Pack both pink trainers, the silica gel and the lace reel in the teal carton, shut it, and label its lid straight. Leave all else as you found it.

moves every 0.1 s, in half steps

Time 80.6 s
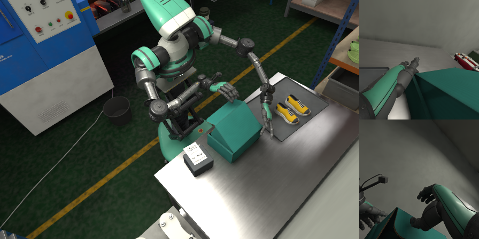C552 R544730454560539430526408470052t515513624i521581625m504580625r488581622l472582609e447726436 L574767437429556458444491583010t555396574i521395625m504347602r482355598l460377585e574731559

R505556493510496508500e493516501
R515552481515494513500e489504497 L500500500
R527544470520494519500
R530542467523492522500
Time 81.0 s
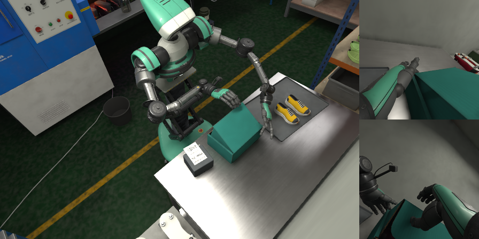C552 R547741452559550436533413463051t515514624i521581625m504580625r488581622l472582609e445728436 L573767437429556458444491583010t555396574i521395625m504347602r482355598l460377585e574731559

R525546471524492524500 Li500498499
R514542479524494524500t500499501 Li500497499
R502536490526496525500e489488494
R490524498526498528500
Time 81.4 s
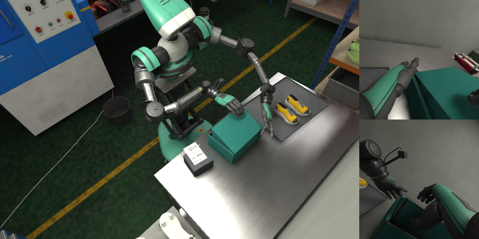C552 R550752448549573452552432449055t515511625i521581625m504580625r488581622l472582609e442727435 L574767437429556458444491583012t555396574i521392624m504347602r482355598l460377585e574731558

R484512504524500527500 Li500501500
R487508506526500525500t500502500 Li500503501
R493504504527500527500t499502500 Li500504501
R496506504527500530500i500498500 Li500501501
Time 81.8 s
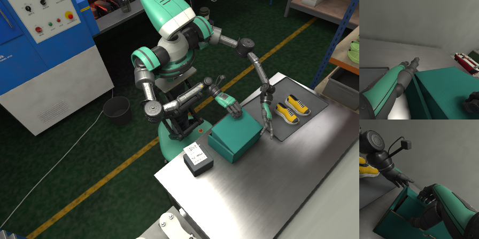C552 R547754449533589468563454437054t515513625i521582625m504582625r488581622l472582609e442724435 L574768437429556458444491583010t555396574i521395624m504347602r482355598l460377585e574731559

R497506503526500528500e513480499
R499506501527500527500m500498500 Li500501500
R499506501527500527500 Li500501500
R499508501527500530500m500497500 Li500501501
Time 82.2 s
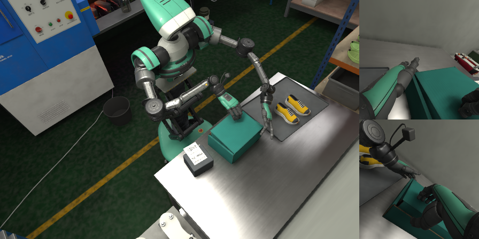C552 R546756450514598487570481431053t515514625i521580625m504582625r488581622l472582609e445721435 L574768436429556458444491583010t555396574i521396624m504347602r482355598l460377585e574731559

R500508500527500530500 Li500502501
R501510499527500527500m500496500 Li500501501
R503512497526500525500 Li500499500
R503518497520500519500
